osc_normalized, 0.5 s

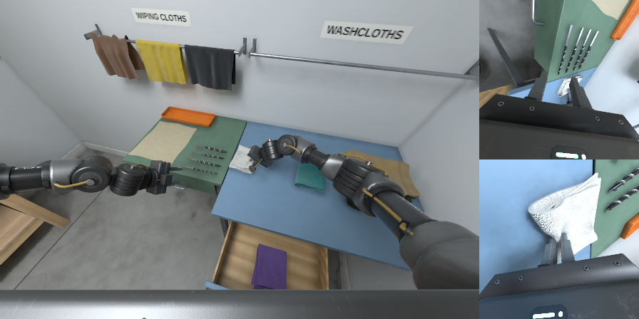R 682 -67 828, 46 30 -84, 31 83 47, 9. L 521 250 928, 58 -35 -74, 73 -18 66, 43. Base. Head 0 50. Camera 127 0 1503, 64 0 -77, 0 -100 0

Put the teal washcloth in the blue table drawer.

[-0.005, 0.149, 0.391, 0.076, -0.059, 0.000, 0.91, 0.000, 0.000, 0.000, 0.000, 0.000, 0.000, 0.21, 0.000, 0.000, 0.000, 0.000, 0.000]
